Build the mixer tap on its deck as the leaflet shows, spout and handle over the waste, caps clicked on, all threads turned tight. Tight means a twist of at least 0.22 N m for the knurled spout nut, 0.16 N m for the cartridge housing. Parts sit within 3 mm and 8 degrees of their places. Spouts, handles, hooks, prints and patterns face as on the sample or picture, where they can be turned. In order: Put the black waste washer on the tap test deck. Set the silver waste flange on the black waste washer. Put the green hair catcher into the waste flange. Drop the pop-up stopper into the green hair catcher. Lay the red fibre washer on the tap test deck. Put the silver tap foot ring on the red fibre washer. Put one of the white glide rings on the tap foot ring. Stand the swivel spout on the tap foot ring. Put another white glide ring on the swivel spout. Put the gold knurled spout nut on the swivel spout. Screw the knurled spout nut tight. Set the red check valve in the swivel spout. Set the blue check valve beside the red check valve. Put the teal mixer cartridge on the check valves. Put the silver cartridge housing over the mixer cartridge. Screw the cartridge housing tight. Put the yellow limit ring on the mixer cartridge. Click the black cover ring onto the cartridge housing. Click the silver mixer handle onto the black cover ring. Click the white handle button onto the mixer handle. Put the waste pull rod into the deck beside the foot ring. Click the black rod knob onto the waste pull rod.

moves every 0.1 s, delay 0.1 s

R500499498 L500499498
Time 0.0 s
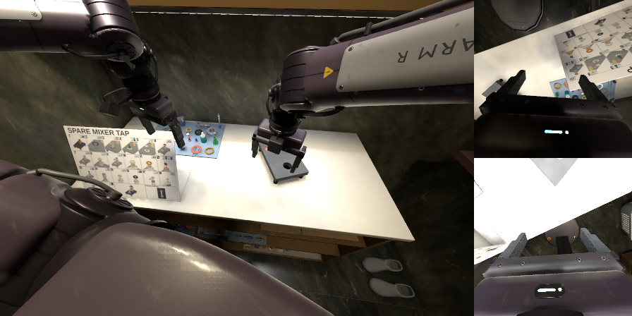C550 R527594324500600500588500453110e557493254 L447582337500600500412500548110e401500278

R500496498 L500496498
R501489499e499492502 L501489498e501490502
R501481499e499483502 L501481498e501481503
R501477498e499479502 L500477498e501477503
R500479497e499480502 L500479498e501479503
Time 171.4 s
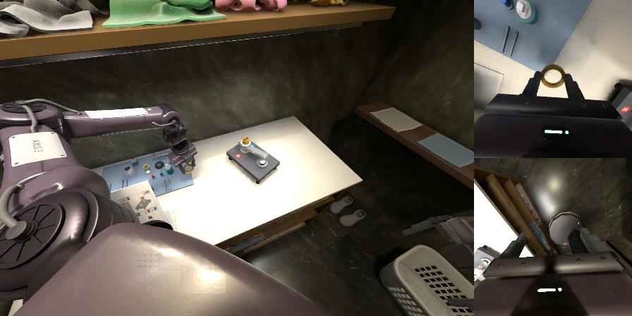C550 R603601261500600500503500400110e620523190 L448650363500600500569500573049e403550317

L545477520
L545477520501501500500
L546478521501502500500
L546478521500502500500e546489522
L546478521500502500500e549487519
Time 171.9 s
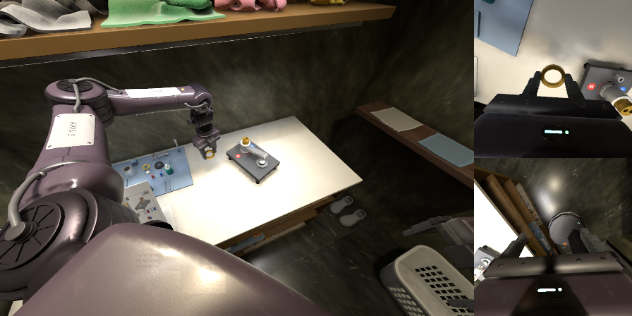C550 R602601261500600500503500400110e619523190 L473639375500600500571500571049e423546329

L546479521e552484515
L547483522501502500500e558486512
L546487522e561493508
L545493521
L541499519500501500500
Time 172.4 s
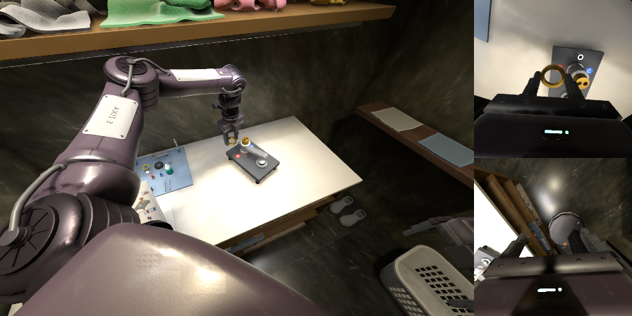C550 R602601261500600500503500400110e619523189 L498630388500600500573500569049e453540335

L531503514
L519506509
L508506504501500499500
L501505500
L497503499
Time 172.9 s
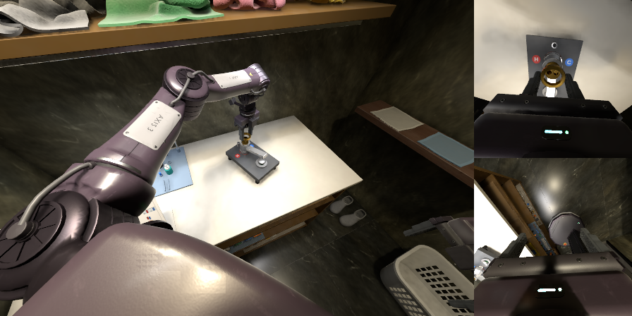C550 R602601261500600500503500400110e618523189 L511632394500600500573500568049e469545333

hold
L499500498
hold
hold
hold
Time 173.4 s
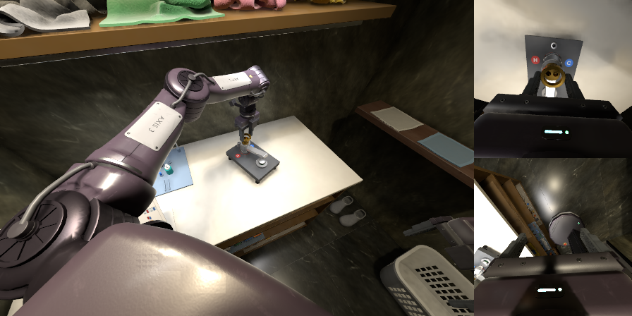C550 R602601261500600500503500400110e619523189 L511633394500600500573500568049e470546333

L497499498
L496499497
L496499497
hold
hold
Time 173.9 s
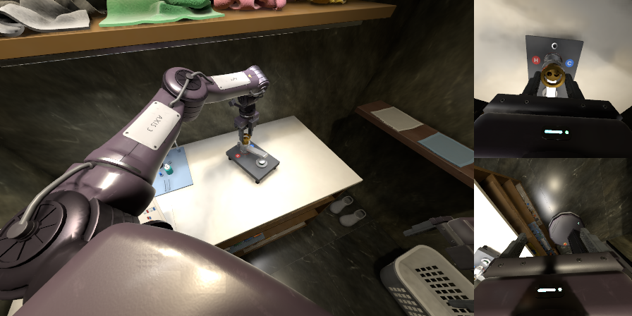C550 R602601261500600500503500400110e619523189 L511633394500600500573500568049e469545334

L498502498
L498505498
L498506498
L499504498
hold
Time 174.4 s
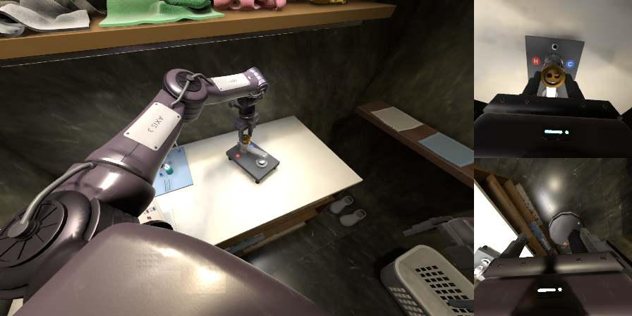C550 R602601261500600500503500400110e619523189 L510635394500600500573500568049e469547334

L498500498
hold
hold
L498504498
L498509498
L499509498
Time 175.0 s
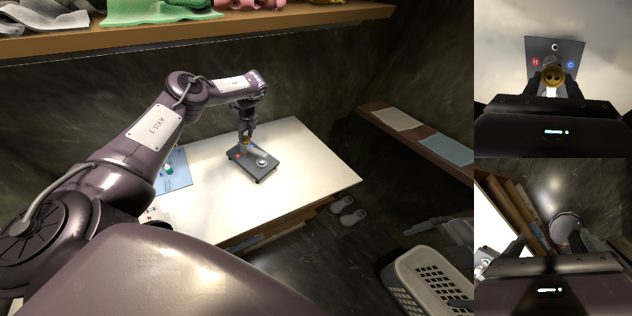C550 R602601261500600500503500400110e619523189 L510638394500600500573500568049e469548334

L499506498500504500500
L498502498500521500500
L498501498500539500500
L498501498500548500500
L498501498500550500500e505501499
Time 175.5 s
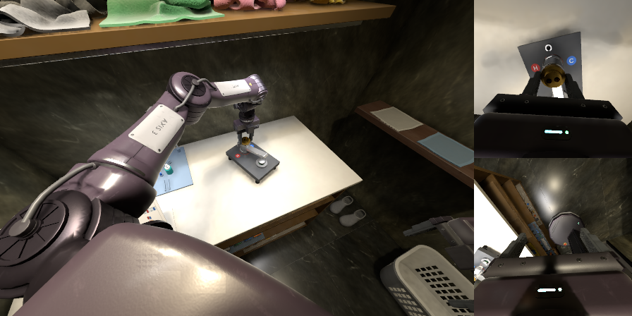C550 R602601261500600500503500400110e619523189 L511639394500600500594500534049e470548334

L498501498500550500500
L498501498500549500500e504502499
L498501498500549500500e504505499
L498501498500549500500e504506499
L498501498500549500500
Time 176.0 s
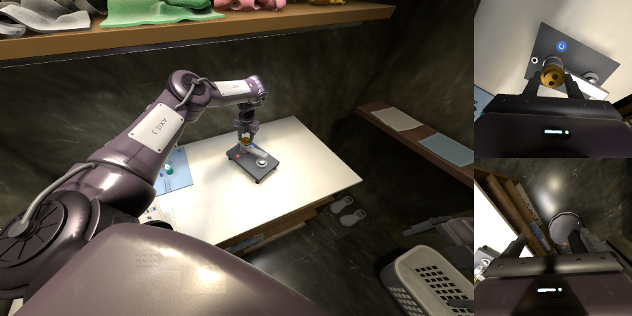C550 R602601261500600500503500400110e619523189 L510639394500600500583500445049e470547334

L499501498500549500500e505503499
L499501498500550500500e505506500
L499501498500550500500
L499501498500549500500e505504499
L499501498500549500500
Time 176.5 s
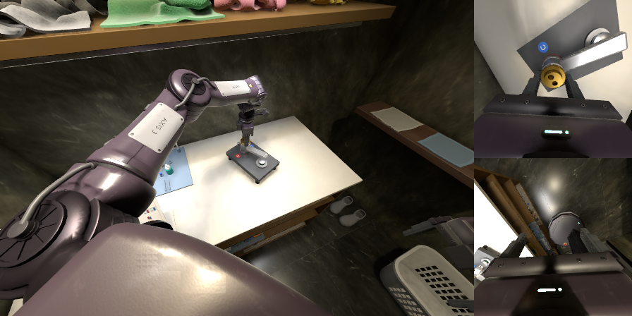C550 R602601261500600500503500400110e619523189 L510640394500600500505500400049e470546333

L499501498500550500500
L499501498500547500500
L499501497500529500500
hold
hold
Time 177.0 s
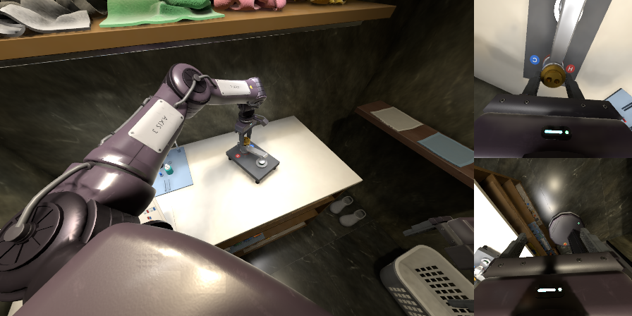C550 R602601261500600500503500400110e619523189 L510639394500600501437500422049e470543333

hold
L499499498500500500500
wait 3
L499499498500499500510
hold
L499499498500500500500
hold
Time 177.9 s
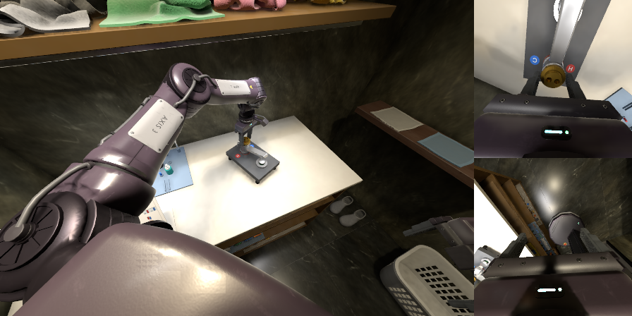C550 R602601261500600500503500400110e619523189 L510639394500600500437500422059e470543333

L498499499500492500500
L498500498500471500500
L499502498500454500500
L498501499500448500500
L498500498500447500500
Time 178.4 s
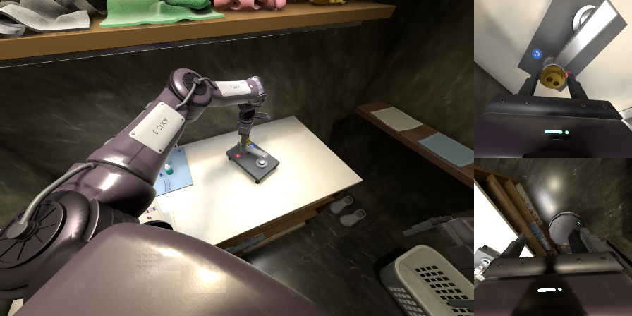C550 R602601261500600500503500400110e619523189 L511640394500600500491500400059e471547333

L498499498500447500500
L498499498500447500500
L498500497500448500500
L498500497500448500500
L498499498500447500500e505503498
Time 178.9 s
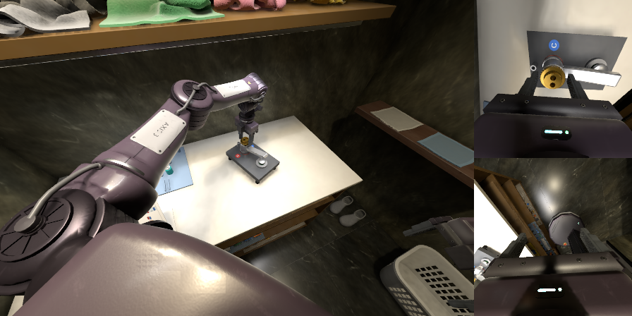C550 R602601261500600500503500400110e619523189 L510640394500600500579500439059e471553333

L498499498501447500500
L498499498501447500500e503501500
L498499497500447500500e506501498
L499499497500448500500e507501499
L499500498500448500500e507502497
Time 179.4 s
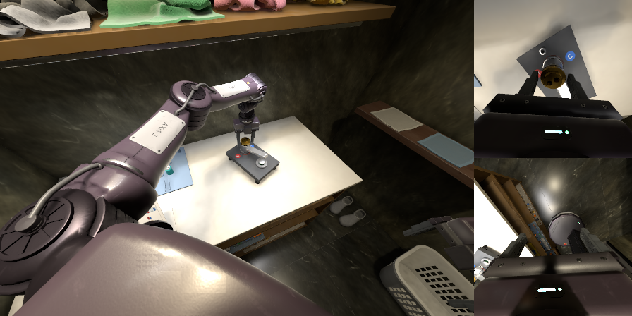C550 R602601261500600500503500400110e619523189 L510640394500600500597500524059e471552333

L498499498500447500500
L498499497500447500500e505505498
L498499498500447500500e506502498
L498499498500447500500e507502498
L498499497500447500500e505501498
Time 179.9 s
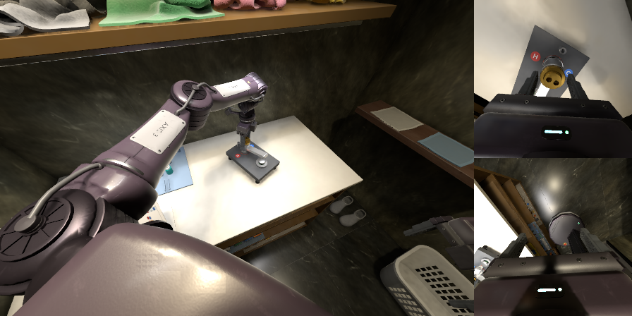C550 R602601261500600500503500400110e619523189 L511639394500600500532500595059e471552333

L497500497500447500500e504500500
L498500498500447500500
L498499498500447500500e507504499
L498500497500447500500e504501499
L498499497500447500500e504501499
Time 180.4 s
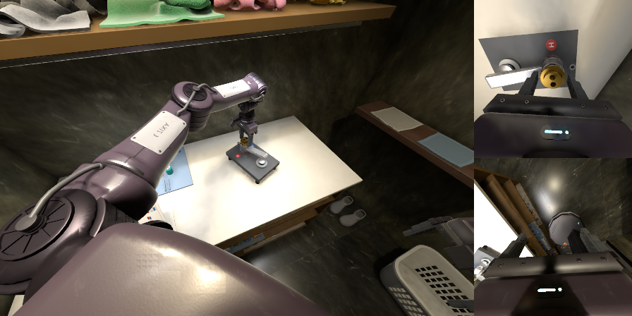C550 R602601261500600500503500400110e619523189 L510640394500600500438500578059e471553333

L498499498500447500500e506501498
L498499498500447500500
L499499497500447500500
L498500497500456500500
L498500497500476500500
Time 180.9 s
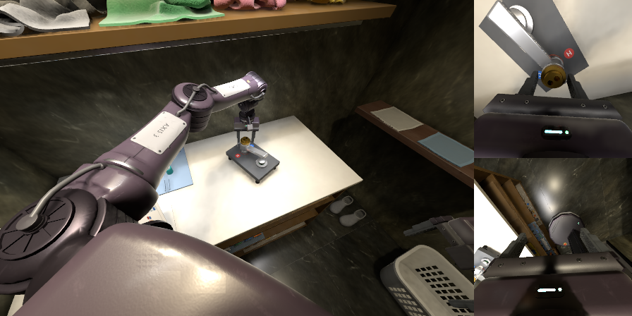C550 R602601261500600500503500400110e619523189 L511640394500600500401500485059e472554333

hold
hold
L498499497500501500460
L497499497500500500460
L498499498500500500460
L498500498
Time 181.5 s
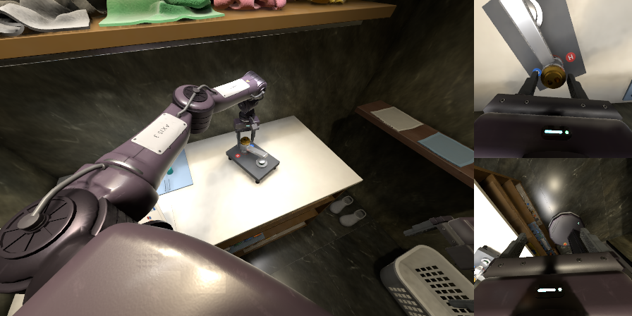C550 R602601261500600500503500400110e619523189 L510639394500600500402500478052e473554333

L498500497501500500490
L498500497501500500490
L499500497500509500490
L499500498500530499500e503492500
L499500498500548499500
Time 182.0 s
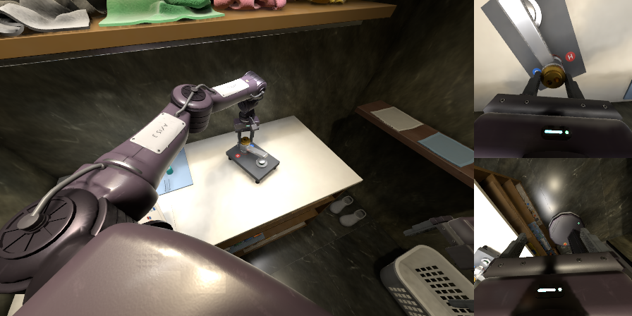C550 R602601261500600500503500400110e619523189 L511639394500600500401500489049e472552333

L498500497500554500500
L498500497500555500500
L498500498499555500500
L498500498499555500500
L498500498500554500500e504499500
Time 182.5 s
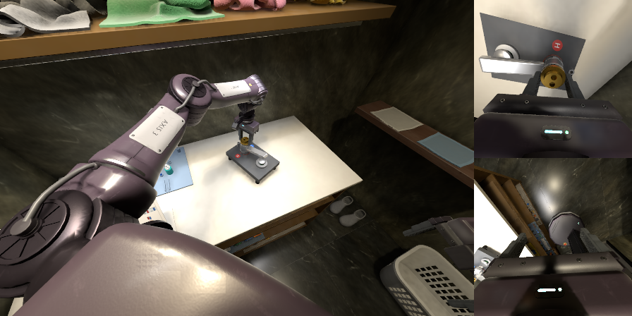C550 R602601261500600500503500400110e619523189 L511640394500600500431500572049e471549333

L498500498500554499500e501502500
L498500498500555499500e503504500
Re500497503 L498500498500555500500
L498500498500554500500e505504499
L498500498500555500500
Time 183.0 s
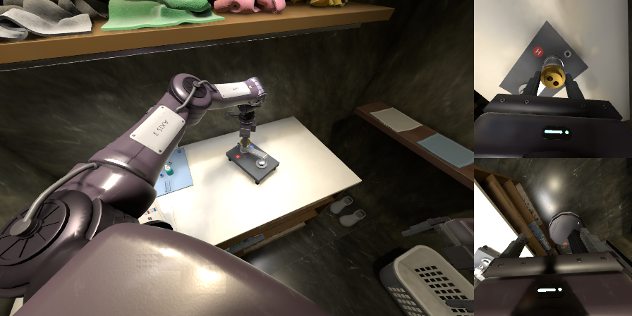C550 R602602261500600500503500400110e619523189 L511641394500600500526500596049e470548333

L498500498500555500500e505504499
Re499500503 L498500498500555500500
L498500498500554500500e505504498
Re500500503 L498500498500555500500
L498500498500555500500e505504498
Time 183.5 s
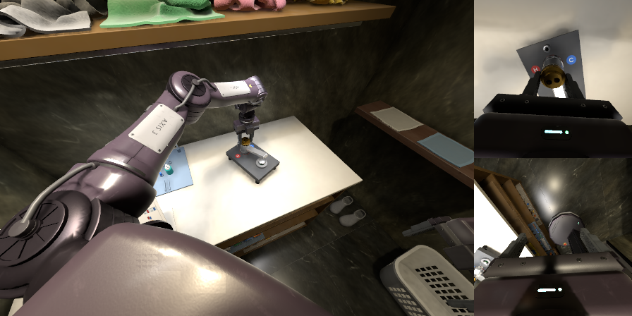C550 R602602261500600500503500400110e619524189 L510641394500600500599500517049e470548333

L498500498500555500500
L498500498500555500500e506502499
Re499501503 L499500498500555500500e506505498
L499500498500554500500e505504499
L499500498500555500500e505503499
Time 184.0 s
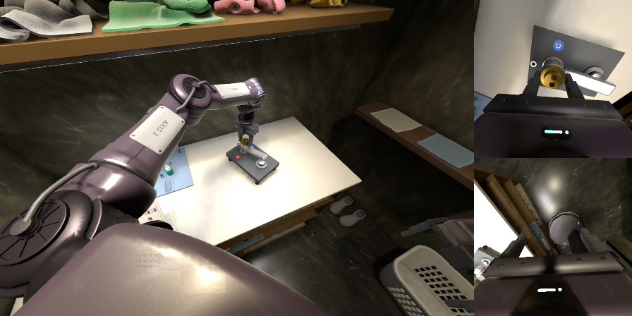C550 R602602261500600500503500400110e619524189 L510641394500600500572500431049e470548333

L499500498500555500500e506503498
L499500498500555500500e506503500
L499500498500555500500
L499500498500555500500
L499500498500555500500
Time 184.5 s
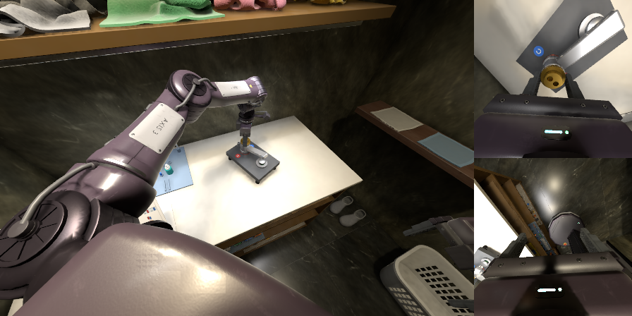C550 R602601261500600500503500400110e619523189 L510640394500600500467500405049e471545333

L499500498500546500500
L499500498500525500500
hold
hold
L499500498500500500510
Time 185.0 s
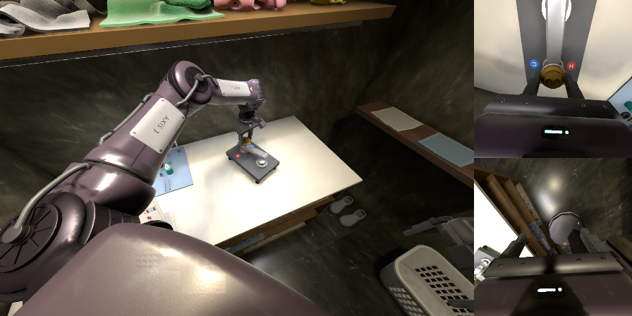C550 R602601261500600500503500400110e619523189 L510640394500600500424500435049e471542333

hold
hold
hold
hold
hold
L498498499500498500500
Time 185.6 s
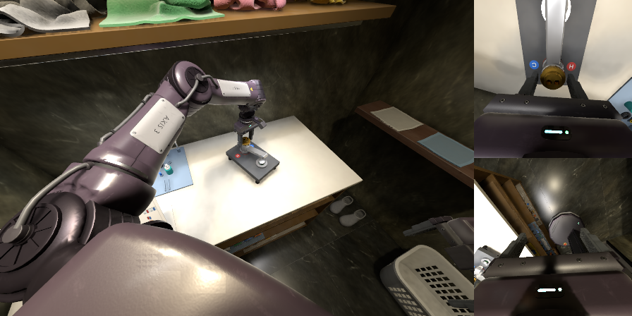C550 R602601261500600500503500400110e619523189 L511640394500600500424500435059e471542333

L498498499500481500500
L498499498500460500500
L498500498500449500500
L498500499500446500500
L498500499500446500500
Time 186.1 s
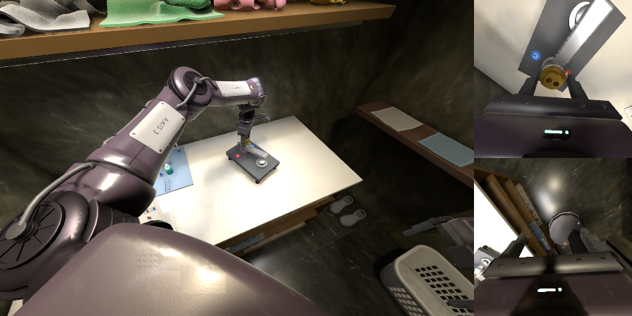C550 R602601261500600500503500400110e619523189 L511640394500600500484500401059e471547333

L498500498501446500500
L498499498501446500500
L498499498500446500500
L498500498500446500500
L499500498500447500500e508507498
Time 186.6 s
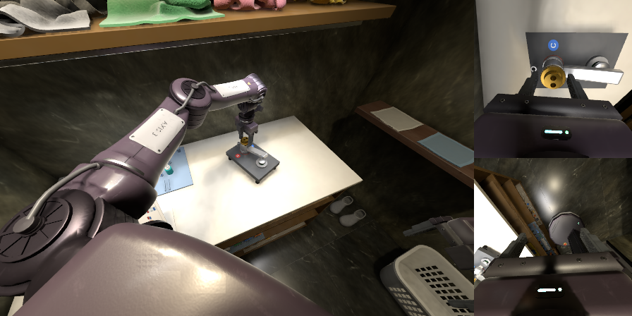C550 R602601261500600500503500400110e619523189 L511640394500600500569500428059e470551333

L498499498500447500500
L498498497500446500500e505502499
L498499497500446500500e505500498
L498499498500446500500
L499499498500446500500e508503497
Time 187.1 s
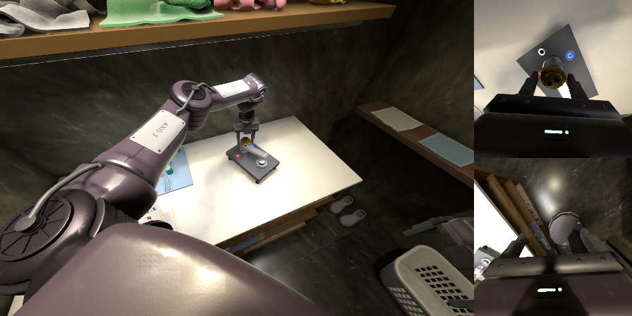C550 R602601261500600500503500400110e619523189 L511640394500600500595500531059e471553333

L498500497500446500500e504500499
L498499497500446500500e504501499
L497499498500446500500
L498500498500446500500e507503498
L498500497500446500500
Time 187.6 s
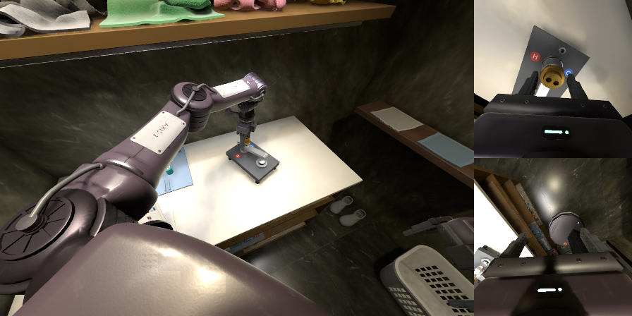C550 R602601261500600500503500400110e619523189 L510640394500600500533500594059e471553333

L499499497500446500500e505500500
L498500497500446500500
L498499498500446500500e506502498
L497499497500446500500e505501499
L498499497500446500500e504502498
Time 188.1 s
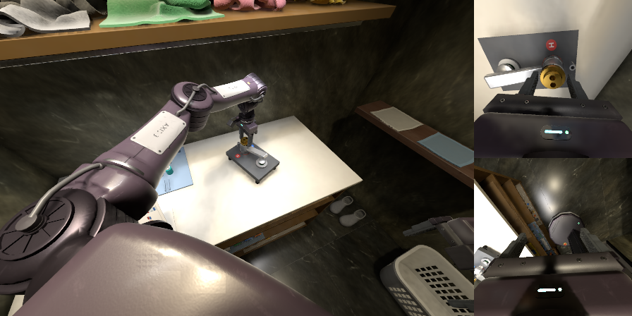C550 R602602261500600500503500400110e619523189 L511641394500600500430500571059e471553333

L498500497500446500500e505502499
L498499498500446500500
L499498498500447500500e508503497
L498500497500464500500
L498499498500486500500
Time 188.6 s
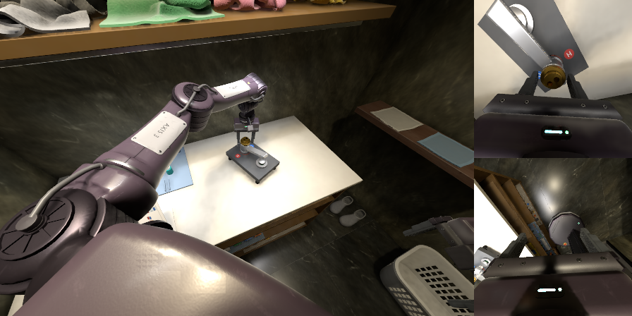C550 R602601261500600500503500400110e619523189 L511640394500600500400500491059e472553333

hold
L498500497500500500460
L498499497500501500460
L498499497500501500460
hold
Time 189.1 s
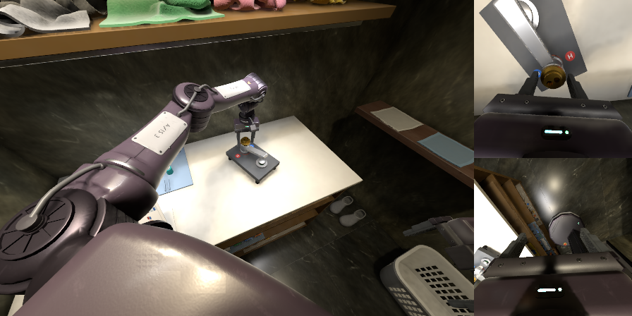C550 R602601261500600500503500400110e619523189 L510640394500600500401500485059e472553333

hold
L498499498500500499490
L498499498500501499490
L498499498500518499490
L499499498501540499500
L499499498501552499500
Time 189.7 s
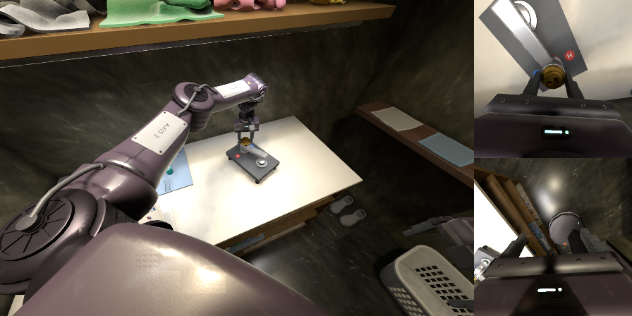C550 R602601261500600500503500400110e619523189 L510640394500600499400500505048e471552333

L499499498500554499500
L498499498500554500500e504492499
L498499498500555500500
L498499498500555500500e504499499
L498499498500554500500
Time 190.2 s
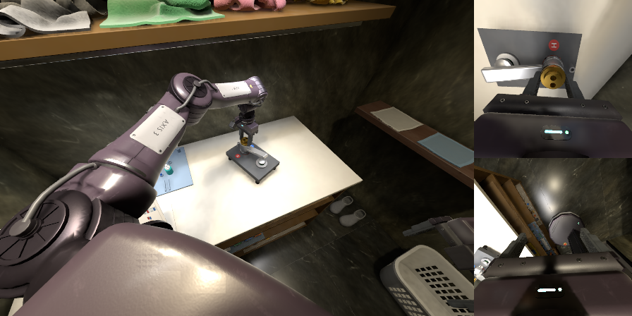C550 R602601261500600500503500400110e619523189 L510641394500600500444500583048e471548333

L498499498500554500500e504504500
L498499498499555500500
L498499498499555500500e507505500
L498499498500555500500
L498499498499554500500e506504500
